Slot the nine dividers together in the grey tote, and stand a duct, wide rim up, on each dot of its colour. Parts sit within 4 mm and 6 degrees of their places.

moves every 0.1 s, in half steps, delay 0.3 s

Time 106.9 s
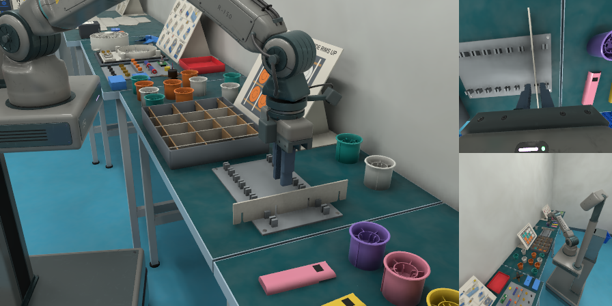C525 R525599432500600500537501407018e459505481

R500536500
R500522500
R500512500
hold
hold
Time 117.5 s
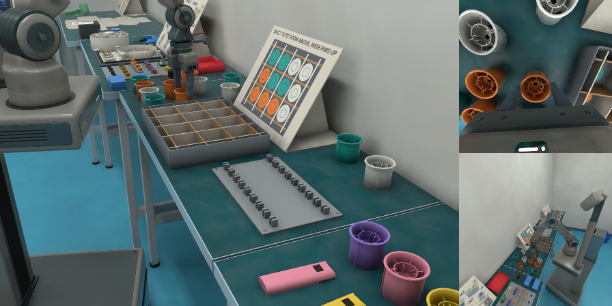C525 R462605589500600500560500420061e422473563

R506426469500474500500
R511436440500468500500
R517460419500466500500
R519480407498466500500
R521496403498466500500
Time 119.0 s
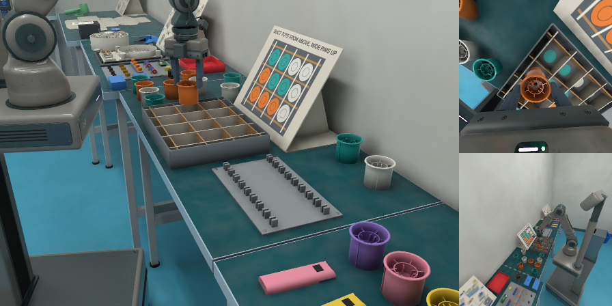C525 R469589552500600500592500461061e419460536

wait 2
R500508502
R502514502e510508513
R502524500
R500532500
R500542500
R500546500
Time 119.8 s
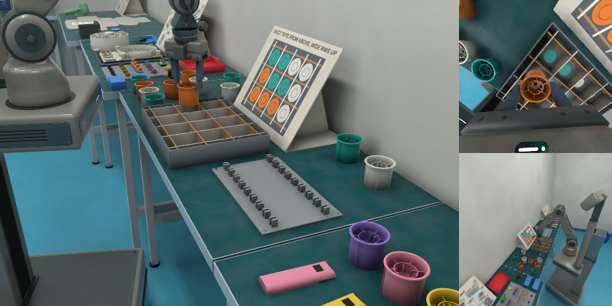C525 R470590552500600500592500460061e420461537

R500542500
R500536500
R500526500
R500518500
hold
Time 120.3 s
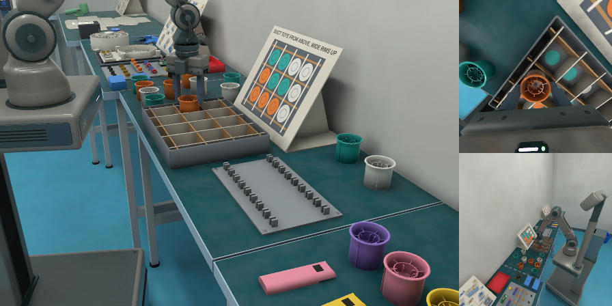C525 R470601553500600500592500460061e428465540

hold
R500502500500500500515
hold
hold
hold
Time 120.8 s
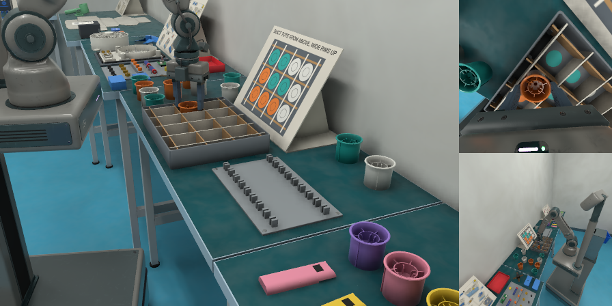C525 R470604553500600500592500460061e431468541

hold
hold
R500476500
R495452505500500500504
R465446524
R433458548
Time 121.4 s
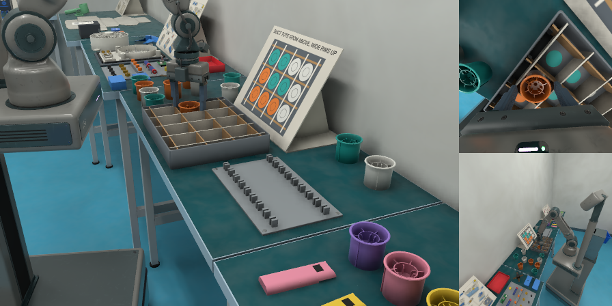C525 R470605553500600500592500460076e431468541

R413476565
R409490567
R417502560
R428506553
R448510538
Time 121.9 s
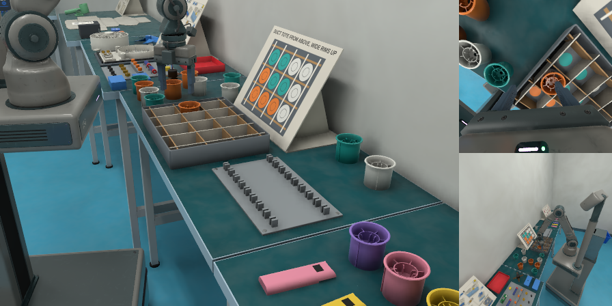C525 R458594561500600500592500461080e417460542

R465512524
R483508510
R495502505
hold
hold
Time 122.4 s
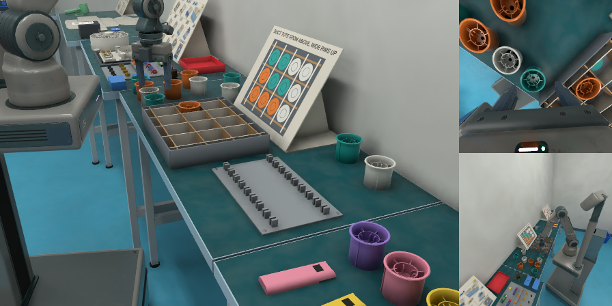C525 R442596573500600500592500460080e409460547

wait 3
R502512498
R502524498
R500534500
R500536500
R500530500
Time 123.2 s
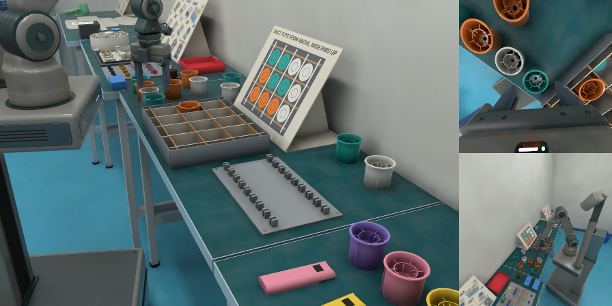C525 R441597574500600500592500461080e410460548

R500520500
R500510500502500500500
hold
hold
R500500500500500500470
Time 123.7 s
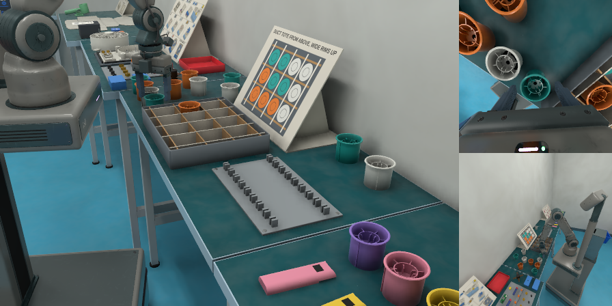C525 R441605574500600500592500460080e416464553

hold
hold
hold
hold
hold
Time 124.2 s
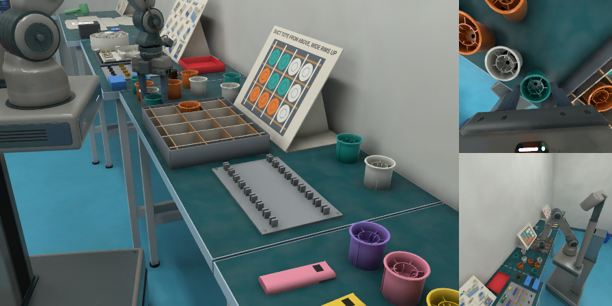C525 R441605573500600501592501460062e417464553

R500482500
R500460500
R504432498
R515416494
R546422484
R578444475e497492472
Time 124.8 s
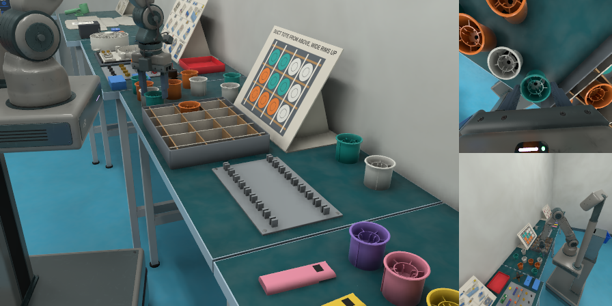C525 R441602574500600501592500460062e414462551

R601472468
R607490467
R609500465
R607504465
R595508468498500498500
